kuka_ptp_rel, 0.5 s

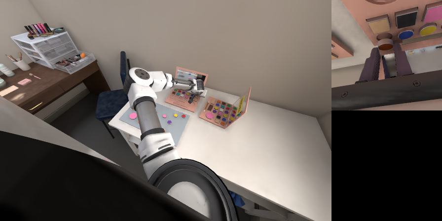R joints -51 101 116 95 -62 -39 116, 901 77 43, 62 -1 -78, 1 100 -1, 25. Torso joints 617. Base. Camera 238 32 622, 56 27 -78, 43 -90 0

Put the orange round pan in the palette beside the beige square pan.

PTP_REL {A1 0.50, A2 -0.33, A3 0.98, A4 -0.37, A5 0.98, A6 0.47, A7 -0.82}
GRIP(34.9)
